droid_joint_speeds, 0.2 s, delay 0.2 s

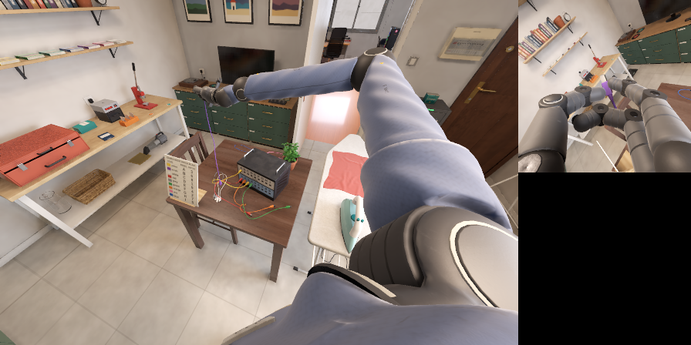R joints 102 51 -112 97 -10 -38 -119, 1091 -325 1369, 96 6 -26, -13 -76 -64, 0, tips 0 -10 166, 15 14 176, -15 -25 119. Torso joints 911. Base. Camera 128 -53 1731, 61 -39 -69, -54 -84 0

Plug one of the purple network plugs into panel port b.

[0.10, -0.04, 0.01, -0.17, -0.12, 0.15, 0.07, 1.00, 0.000, 0.000, 0.000, 0.000, 0.000, 0.000, 0.000, 0.000, 0.000, 0.000, 0.000, 0.000, 0.00]
